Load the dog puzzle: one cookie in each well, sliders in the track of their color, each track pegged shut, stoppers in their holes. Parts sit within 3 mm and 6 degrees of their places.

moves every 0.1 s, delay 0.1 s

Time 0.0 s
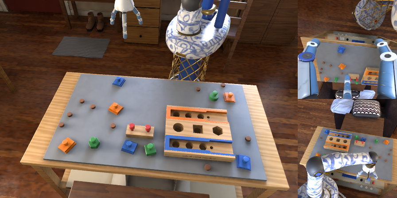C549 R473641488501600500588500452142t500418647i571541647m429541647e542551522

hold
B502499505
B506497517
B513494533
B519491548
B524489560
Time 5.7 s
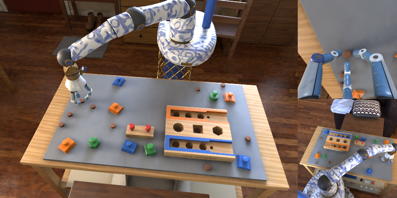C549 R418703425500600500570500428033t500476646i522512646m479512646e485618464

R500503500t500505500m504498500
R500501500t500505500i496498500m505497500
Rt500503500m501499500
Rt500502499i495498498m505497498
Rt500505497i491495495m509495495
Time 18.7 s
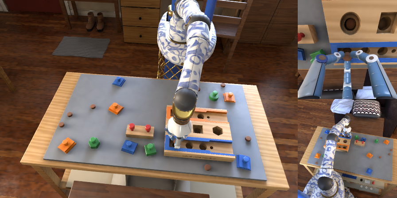C549 R530694362500600500580500441019t500483646i515508646m485508646e548610439

R500504500t500498500i501501500m499501500
Rt500498500i502501500m498501499
Rt500497500i502501500
R500498500t500494500i505503500m495503500
R500497500i505503500
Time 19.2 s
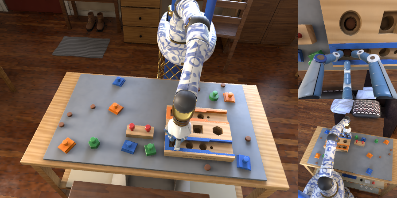C549 R530695362500600500580500441025t500479647i517510646m482510646e547612439

hold
Rm498501500
Rt500499500m499501500
hold
R500499500t500498500i501501500m498501500
R500494500t500499500
R499488501
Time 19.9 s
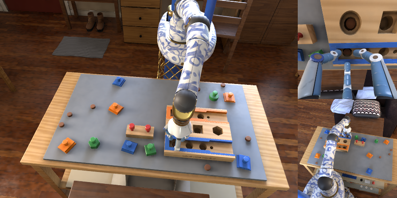C549 R530695362500600500580500441036t500474646i522513646m478513646e547611439

R492485503i501500500
R483484505
R471484509e492488504
R463485513500501500500
R463488513
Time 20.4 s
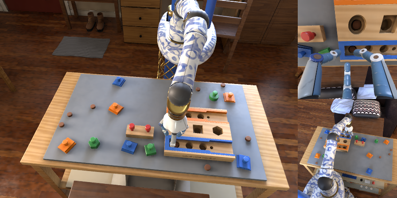C549 R523688364500600500581500441038t500473647i523513646m476513646e545606440

R468490510
R478494507501501501500
R486496504
R494498502
R498499501500500500500
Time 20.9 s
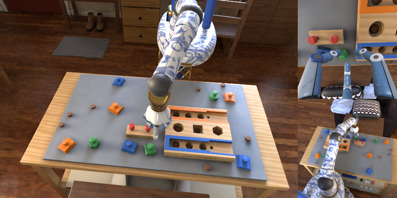C549 R509683368500600500580500439038t500473647i523513646m476513646e539602442

hold
hold
B500497500
B500490500
B500479500
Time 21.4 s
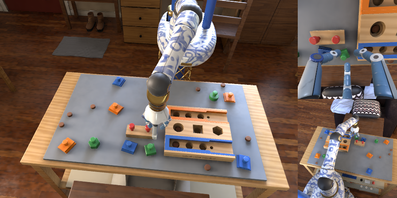C549 R509683368500600500580500439038t500473647i523513646m476513646e538602442

B500468500
B500458500
B500451500
B500445500
B500443500
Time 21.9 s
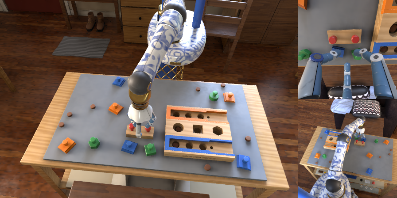C549 R491683370500600501580501439038t500473647i523513646m476513646e521602444

B500441500
B500443500
B499448500
B499455500
B500463500
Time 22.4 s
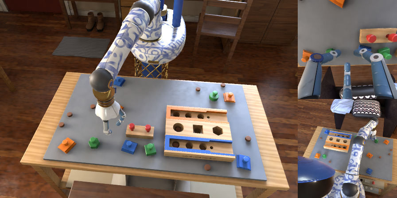C549 R461683373500600501580500439038t500473647i523513646m476513646e492602446

B500472500
B500484499
hold
hold
hold
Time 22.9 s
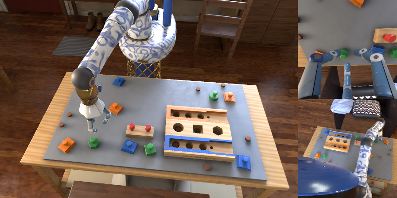C549 R449683374500600500580500439038t500473647i523513646m476513646e479602448

hold
R494501502
R487503504
R476505508500501500500
R468507511
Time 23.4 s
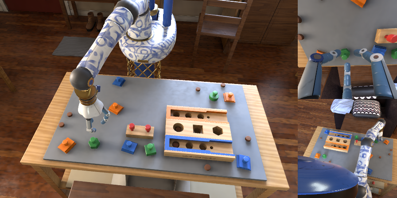C549 R447683375500600501579500439038t500473647i523513646m476513646e478602448

R460509513500501500500
R454510515
R451510516500501500500
R450511517
R450512516
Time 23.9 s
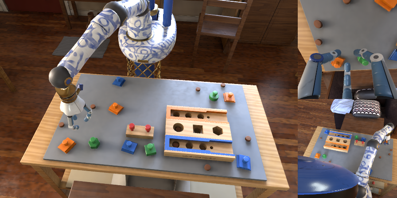C549 R426688382500600501578500438038t500473647i523513646m476513646e466605449

R453512515499501501500
R460513513
R470513510500501500500
R482512506500501500500
R491510503
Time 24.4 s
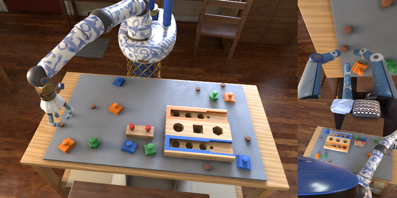C549 R404695389501600500578500437038t500473647i523513646m476513646e451615452

R497505501
hold
hold
hold
hold
R500505499
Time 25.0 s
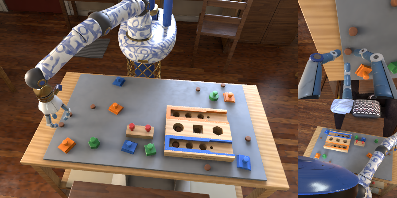C549 R401697389500600500577500436038t500473647i523513646m476513646e449617452

R501510499t500502500i498499500m502499500
R501515499t500503499i496498499m504498499
R501516500t500502500i499499500m501499500
R500513500t500506500i495497500m505497500
R499509500t500507501i494497501m506497501
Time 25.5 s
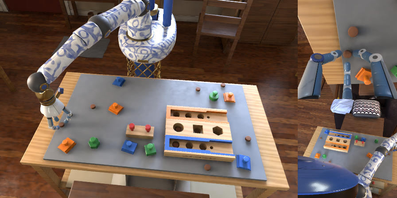C549 R402703389500600500577500437033t500475646i521512646m479512646e449620452

R499504500t500503499i495498499m505498499
Rt500501500i499500500m501500500
Rt500504500i496498500m504498500
Rt500503499i496498499m504498499
Rt500501500i499499500m501499500
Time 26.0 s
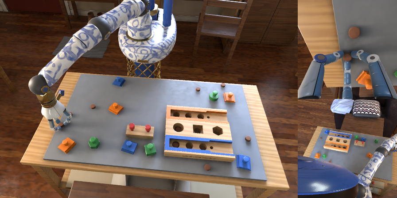C549 R401705389500600500577500436022t500481646i516510646m483510646e449622452

Rt500502499i497498498m502498498
Rt500506498i493496497m507496497
Rt500509497i490494495m511494495
Rt500509496i490494495m511494495
hold
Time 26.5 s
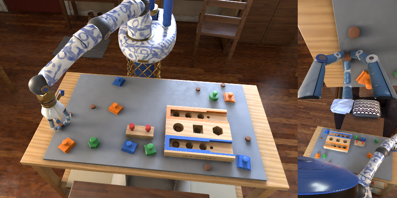C549 R401705389500600500577500436018t500483646i515509646m485509646e449622452

R500500501i490494495
hold
hold
hold
R500494500
R500487500
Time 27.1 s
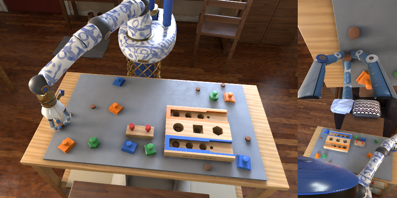C549 R401705389500600500577500436018t500484646i515509646m485509646e449622452

R504481501
R510478502e514477497
R522476502
R535478502500499500500
R547483503
